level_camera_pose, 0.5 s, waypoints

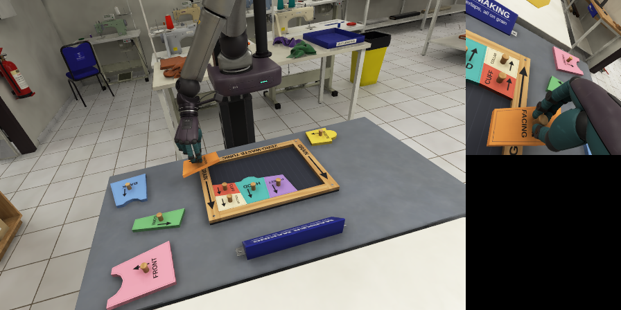R -178 493 686, 2 100 -6, -10 -6 -99, 6, tips 16 36 124, 24 56 126, 7 58 125, -10 42 57, -22 41 52. Base. Camera 1431, -7 59 81, 99 12 0
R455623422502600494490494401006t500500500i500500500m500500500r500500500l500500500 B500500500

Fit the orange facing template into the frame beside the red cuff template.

R462623422507600498552495415000t501508498i499496498m500497499
